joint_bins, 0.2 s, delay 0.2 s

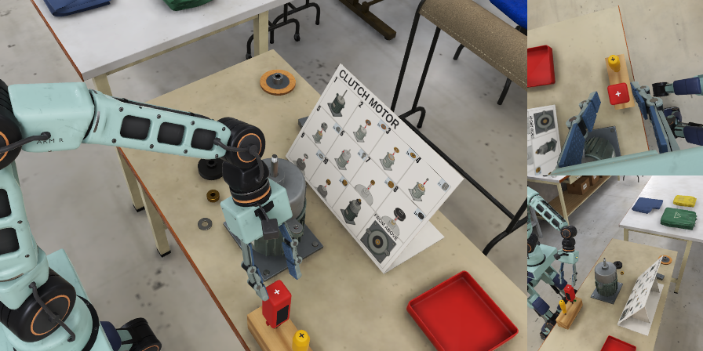R joints -21 5 -29 120 -26 54 95, 402 -153 270, 2 -40 -92, -100 -6 0, 60. Torso joints 307. Base. Camera 141 -516 1130, 33 52 -79, 84 -54 0

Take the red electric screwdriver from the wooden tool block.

127 128 128 129 127 127 131 110 128 128 128 128
